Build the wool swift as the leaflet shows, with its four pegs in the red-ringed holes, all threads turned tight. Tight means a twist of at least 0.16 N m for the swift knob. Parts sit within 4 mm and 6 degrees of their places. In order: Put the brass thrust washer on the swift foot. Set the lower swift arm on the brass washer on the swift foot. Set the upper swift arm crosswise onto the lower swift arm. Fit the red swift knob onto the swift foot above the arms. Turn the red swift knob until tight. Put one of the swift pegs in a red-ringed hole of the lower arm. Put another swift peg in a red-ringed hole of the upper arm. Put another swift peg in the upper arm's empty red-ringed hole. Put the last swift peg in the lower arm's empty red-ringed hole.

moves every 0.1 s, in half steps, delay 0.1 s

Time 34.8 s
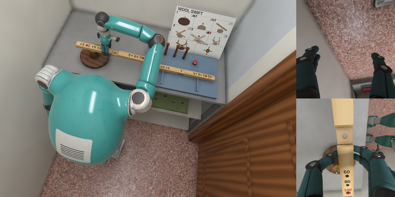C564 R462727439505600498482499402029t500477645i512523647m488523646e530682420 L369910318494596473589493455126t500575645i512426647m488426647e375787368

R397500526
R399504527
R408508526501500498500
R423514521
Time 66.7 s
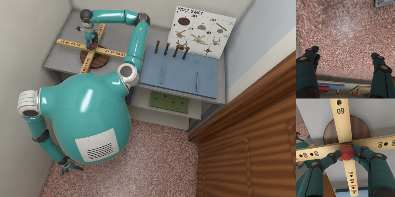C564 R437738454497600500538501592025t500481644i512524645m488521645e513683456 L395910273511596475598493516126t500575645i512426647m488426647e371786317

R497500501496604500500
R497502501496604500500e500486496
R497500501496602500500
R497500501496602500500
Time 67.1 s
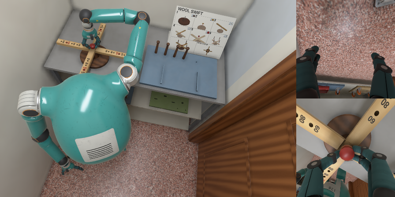C564 R436738455498600500592502539025t500481644i512524645m488521645e512679456 L395910273511596475598493516126t500575645i512426647m488426647e371787317

R499500502496602500500
R499500504496602500500e500482494
R500500504497602501500
R501500503498602499500t500524489i500486496m500477491
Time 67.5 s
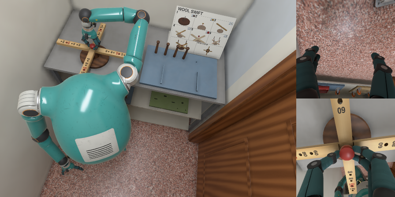C564 R436738455498600499593502464025t500481644i512524645m488521645e512676455 L395910273511596475598493516126t500575645i512426647m488426647e371787317

R503500503498602499500t500518492i500491498m500482493
R503500503497602501500t500519492i500490498m500481493
R503500503497604501500i500491498m500482493e505486493
R506500502496604499500t500518492
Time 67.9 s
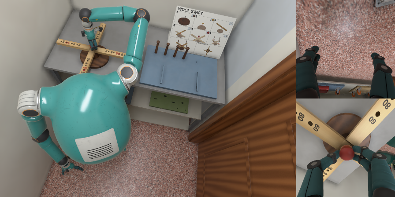C564 R436738456497600499542501409025t500480644i512524645m488521645e512674454 L395910273511596475598493516126t500575645i512426647m488426647e371787317

R506500502496602499500t500521491i500489497m500480492
R506502500496602499500t500524489i500486496m500478491e506482491
R506500500498602499500t500527487i500484495m500475489
R507500498498602499500
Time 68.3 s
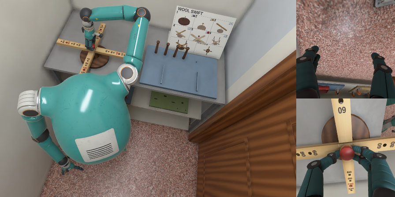C564 R436738456497600499467498406025t500480644i512524645m488521646e512671452 L395910273511596475598493516126t500575645i512426647m488426647e371787317

R505500498496598499500t500526487
R505500498496580499500
R505500498498558499500e500488494
R503500497500532500500
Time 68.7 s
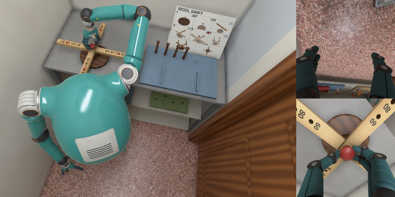C564 R437738456497600499414497450025t500481644i512524645m488521646e513668451 L395910273511596475598493516126t500575645i512426647m488426647e371787317

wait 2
Rt500520491i500487496m500480492
Rt500507498i500496499m500493498
Rt500499500i500501500m500501500
Rt500498500i500502500m500502500
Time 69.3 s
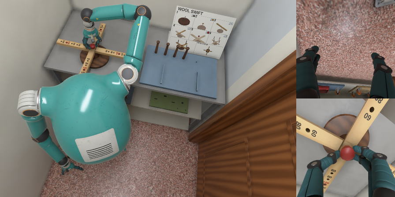C564 R437738456497600500407497463026t500481644i512526646m488522646e513667450 L395910273511596475598493516126t500575645i512426647m488426647e371787317

R501502498500496500500t500497500i500503500m500502500
R500500500500490500500m500501500
R499500502500456500500t500498500i500501500
R497500501502418501500i500498500
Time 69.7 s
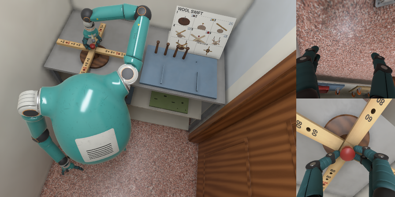C564 R437738456497600499410497456032t500477644i512529646m488526646e513667450 L395910273511596475598493516126t500575645i512426647m488426647e371787317

R497500501504400501500i500497500e498512506
R497500501504396501500
R496498500504396501500
R496500500504398501500
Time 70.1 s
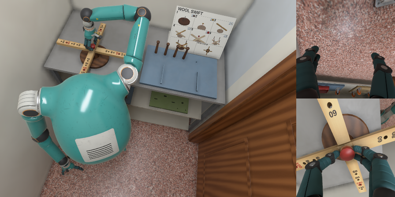C564 R437738456497600499464498407032t500477644i512526646m488526646e513670452 L395910273511596475598493516126t500575645i512426647m488426647e371787317

R496500499504398501500e496510505
R497500497502396501500
R497500497502396501500
R497502497504398501500t500499500
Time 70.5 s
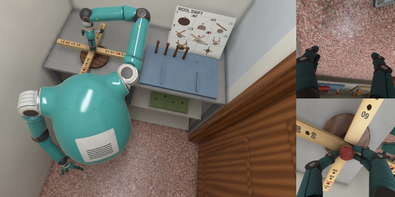C564 R436738456497600499540500408032t500476644i512526646m488526646e512673453 L395910273511596475598493516126t500575645i512426647m488426647e371787317

R497500497504398501500e499508504
R499498497504396501500
R500500496504398501500
R501502496502398501500
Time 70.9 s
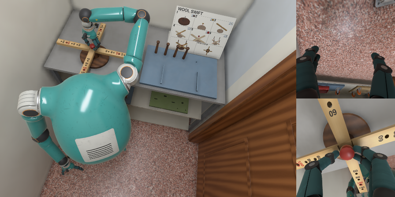C564 R436738455497600499593502462033t500475644i512526646m488525646e512676455 L395910273511596475598493516126t500575645i512426647m488426647e371787317

R501500496502396501500e501508503
R501500496504396501500
R503498497504398501500
R503500499502398501500
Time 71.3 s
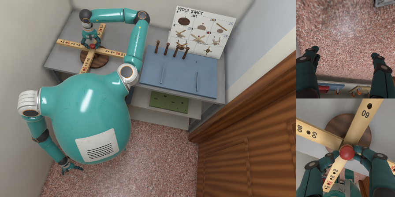C564 R436738454497600500592503538034t500475644i512527646m488525646e512679455 L395910273511596475598493516126t500575645i512426647m488426647e371787317

R503500499502398501500
R503500499504398501500e504508501
R504500500504396501500
R504500500502396501500i500498500
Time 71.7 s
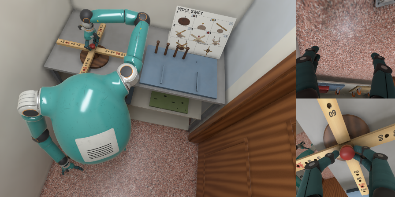C564 R437738454497600500539501592034t500475644i512527646m488525646e513682456 L395910273511596475598493516126t500575645i512426647m488426647e371787317

R504502501502396501500
R501500503504396501500i500497499e504508501
R502500501504398501500
R503498503502398501500i500497499
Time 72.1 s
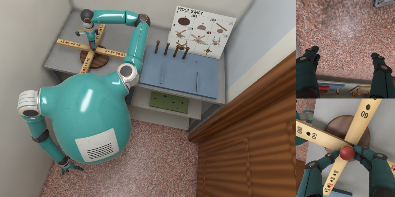C564 R438738455497600500463499593033t500475644i512526646m488526646e514685457 L395910273511596475598493516126t500575645i512426647m488426647e371787317

R503500503502396501500
R501502503504400501500i500496499e499508502
R499500502504418501500
R499500502503442499500
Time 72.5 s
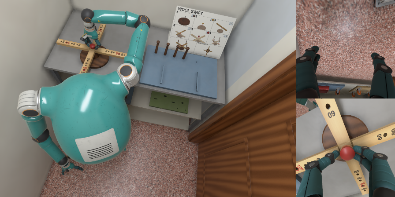C564 R438738455497600499410497543033t500475644i512526646m488525646e514688457 L395910273511596475598493516126t500575645i512426647m488426647e371787317

R502502501501470498500
R502500501500490500500
hold
hold
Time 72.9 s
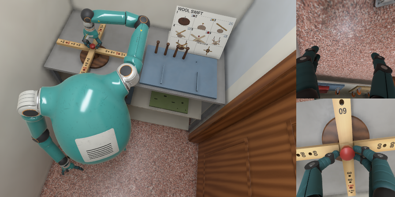C564 R438738455497600499403497524033t500475644i512526645m488525646e514689458 L395910273511596475598493516126t500575645i512426647m488426647e371786317

Rt500502501i500500501m500497501
Ri500502501m500496500
Rt500503501m500496500
R500500500500508500500t500504500m500501500
R501500498498544499500t500501500m500499500
R500500496498582499500t500507497i500493498m500493498
